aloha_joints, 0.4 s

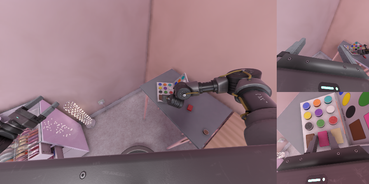R joints 76 37 -113 114 -53 -64 -16, 537 -260 27, 66 -10 -75, -15 -99 0, 35. L joints -27 30 55 132 -54 9 -116, 392 435 255, 91 -41 -7, -40 -91 9, 110. Torso joints 741. Camera 124 -4 649, 61 -3 -79, -6 -100 0
[-0.465, 0.522, 0.968, 2.306, -0.943, 0.155, -2.026, 1.00, 1.325, 0.650, -1.979, 1.988, -0.925, -1.111, -0.281, 0.32, 0.741]

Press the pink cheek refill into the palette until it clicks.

[-0.464, 0.523, 0.968, 2.307, -0.943, 0.153, -2.025, 1.00, 1.346, 0.649, -1.949, 2.018, -1.030, -1.096, -0.201, 0.16, 0.741]
